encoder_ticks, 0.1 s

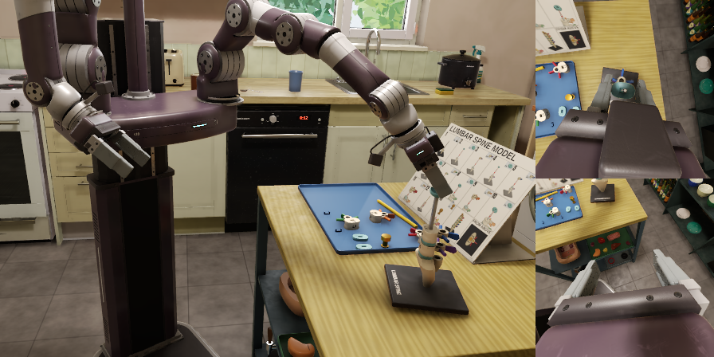R joints 41 -7 50 138 97 52 -11, 299 -164 303, 58 53 -62, 74 -65 13, 94. L joints 10 40 49 32 -40 34 64, 662 371 267, 43 43 -79, 71 -70 0, 43. Torso joints 838. Base. Camera 1156 -496 627, -73 58 -36, 61 79 4
2512,1966,2611,3623,3153,2636,1928,94,2158,2499,2603,2416,1596,2430,2779,43,838,0,0,2048

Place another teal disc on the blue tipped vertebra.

2511,1966,2611,3623,3154,2636,1928,94,2157,2535,2614,2393,1570,2411,2810,33,838,0,0,2048
